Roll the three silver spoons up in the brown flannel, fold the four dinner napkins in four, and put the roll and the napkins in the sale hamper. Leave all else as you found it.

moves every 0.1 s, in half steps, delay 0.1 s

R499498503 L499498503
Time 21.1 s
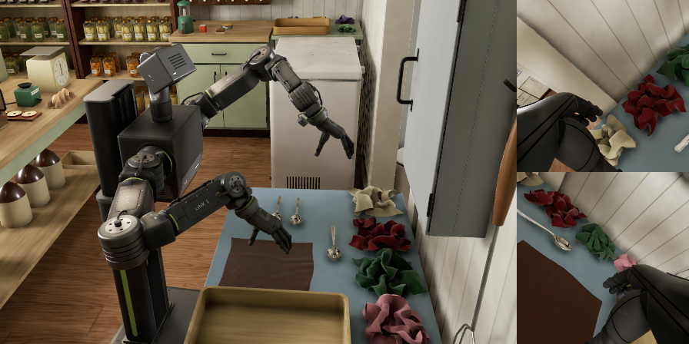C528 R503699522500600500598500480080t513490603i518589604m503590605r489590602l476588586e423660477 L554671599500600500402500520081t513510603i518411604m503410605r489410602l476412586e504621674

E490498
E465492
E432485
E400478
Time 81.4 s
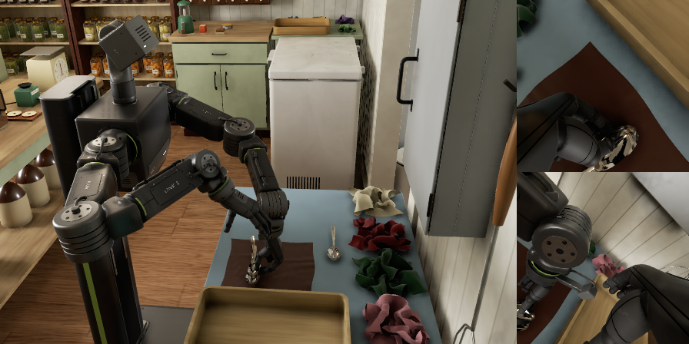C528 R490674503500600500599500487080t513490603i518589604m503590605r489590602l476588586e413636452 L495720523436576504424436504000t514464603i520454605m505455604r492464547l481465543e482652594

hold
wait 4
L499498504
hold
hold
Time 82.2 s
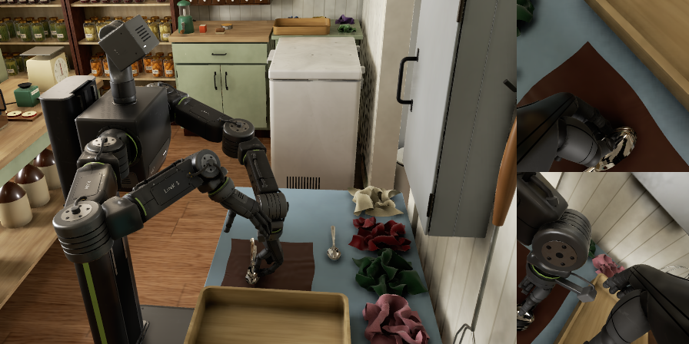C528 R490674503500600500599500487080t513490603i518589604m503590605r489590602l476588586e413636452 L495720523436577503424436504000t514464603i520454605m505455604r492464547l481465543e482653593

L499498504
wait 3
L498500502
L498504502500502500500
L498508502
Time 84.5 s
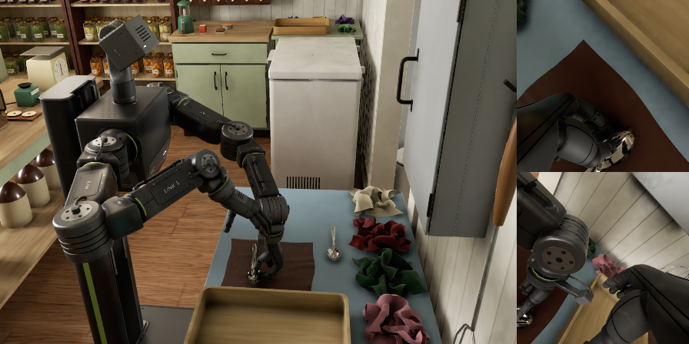C528 R490674503500600500599500487080t513490603i518589604m503590605r489590602l476588586e413636452 L495723523436576505424435506001t514466603i521452605m505453605r492464547l481465543e481654592

L504486503499500496500t499511501i500490500m500491501r500502503l500502502
L504480503499500492500t499509501i500494500m500494501l500501502
L506472503498500486500t499507501i499495500m500495500r500501502l501502504
L507468505498502482500t499505501i499497500m500496500r500502503l501500503
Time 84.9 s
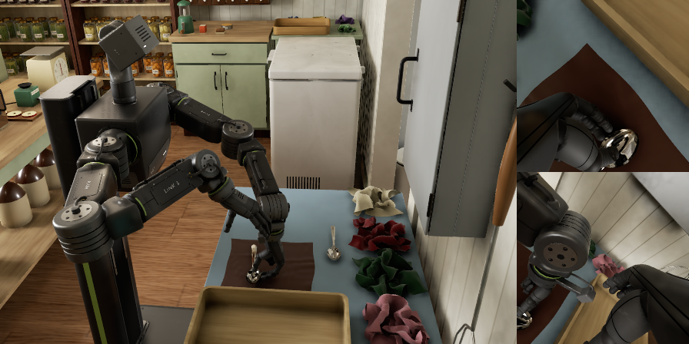C528 R490674503500600500599500487080t513490603i518589604m503590605r489590602l476588586e413636452 L496721523437578505422437506018t513475604i521444605m505445605r492466550l481466545e481653592

L509464505499502478500l500500503
L509466505499502480500t500504500i500498500m500497500r500501503l500500502
L507468505498502482500
L505476505498500486500l500500501
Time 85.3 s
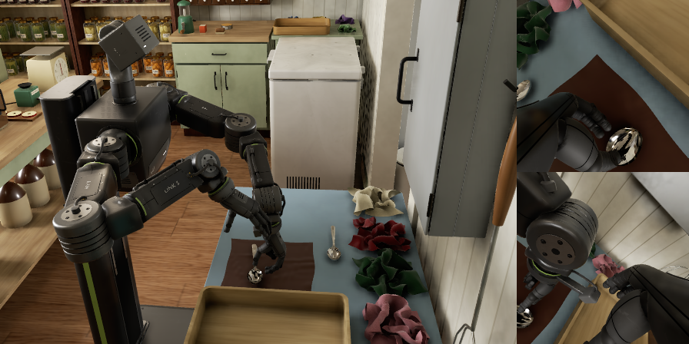C528 R490674503500600500599500487080t513490603i518589604m503590605r489590602l476588586e413636452 L498716523446584505416446507026t513480605i520441605m505441605r492467553l482466548e484649595

Lr500500501l500500501
hold
L498496502r500499502l501501501
hold
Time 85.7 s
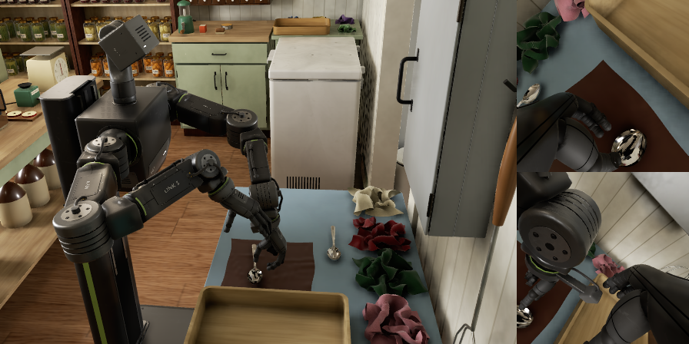C528 R490674503500600500599500487080t513490603i518589604m503590605r489590602l476588586e413636452 L499714523450587505414450508028t513481604i520441605m505441605r492467555l482467550e485647597

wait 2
Ri501500500r500493501l500499501
Rm501500500r500468497l501483506
Ri502500500m502500500r501447475l505456499
Rr502454458l506447476
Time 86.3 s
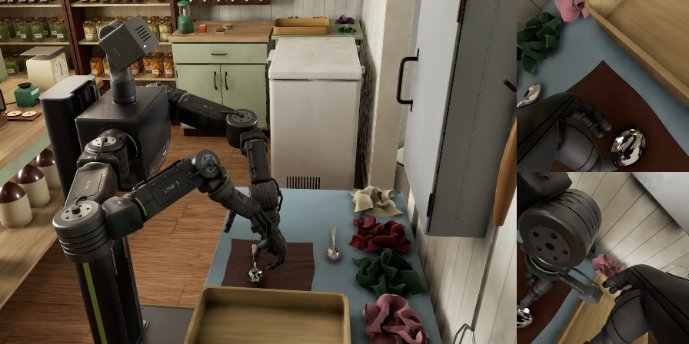C528 R490674503500600500599500487080t513490603i519589604m504590605r489569602l477578590e413636452 L499714523450587505414450508028t513481604i520441605m505441605r492466556l482467550e485647597

Rr502476461l504464460
Rr501495479l502487468
Rr500500491l500500486
Rr500500495l501500496
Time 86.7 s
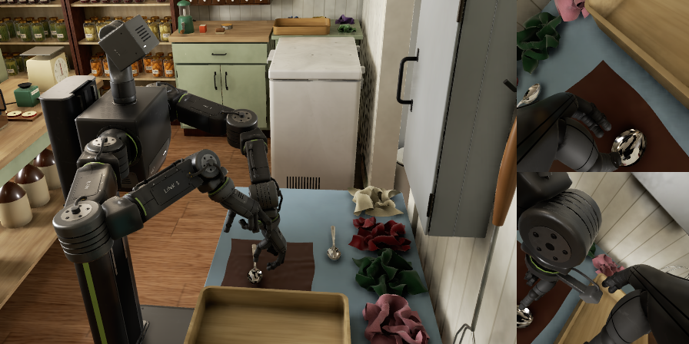C528 R490674503500600500599500487080t513489603i520589604m505590605r492533560l482532554e413636452 L499714523450587505414450508028t513481604i520441605m505441605r492466556l482467550e485647597

R500500502t500502501i500497501m500499500l500501497 L500496512500500498500t500501500i500499500m500499500
R504502503t500507502i500495502m500496501r500500497l500501497 L500492528499502494500
R513506504t500504501i500497501m500496500r500500499 L503488550499502490500i500499500m500498500e527494553
R521508505t500509502i500494501m500494500r500500499 L503484570498504488500t500501500i500499500e534498576
